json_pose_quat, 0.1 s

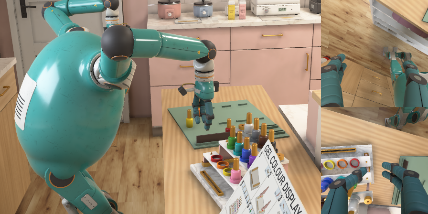R 280 -448 164, 2 6 -100, 14 99 6, 34, tips 0 -26 146, 12 25 147, -12 25 146. L 264 350 218, 0 0 -100, 0 -100 0, 126, tips 0 75 145, 12 -74 147, -12 -74 147. Base. Camera -430 -1718 750, 38 86 -34, 91 -42 -4
{"right": {"position": [0.280, -0.448, 0.164], "rotation": [0.007, 0.072, 0.997, 0.031], "gripper": 0.034, "thumb": [0.000, -0.026, 0.146], "index": [0.012, 0.025, 0.147], "middle": [-0.012, 0.025, 0.146]}, "left": {"position": [0.264, 0.350, 0.218], "rotation": [0.000, 1.000, 0.000, 0.000], "gripper": 0.126, "thumb": [0.000, 0.075, 0.145], "index": [0.012, -0.074, 0.147], "middle": [-0.012, -0.074, 0.147]}, "base": [0.000, 0.000, 0.000]}

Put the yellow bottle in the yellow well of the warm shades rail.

{"right": {"position": [0.300, -0.386, 0.156], "rotation": [0.006, 0.071, 0.997, 0.035]}, "left": {"position": [0.265, 0.349, 0.218]}}
